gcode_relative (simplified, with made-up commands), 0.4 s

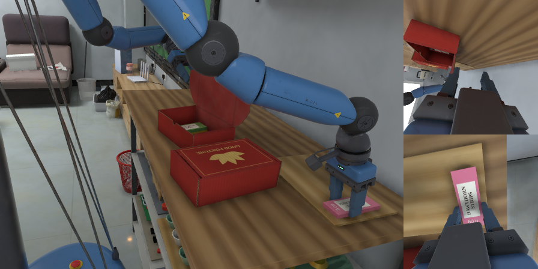R 574 -508 26, 18 -4 -98, -21 -98 0, 50. L 592 204 156, 16 -75 -64, 98 21 0, 52. Base. Camera -57 -802 431, 53 75 -39, 83 -55 7

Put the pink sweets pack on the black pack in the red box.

T1 G91 G1 X-7.3 Y15.8 Z71.0 A0.0 B0.1 C0.5 S46.5
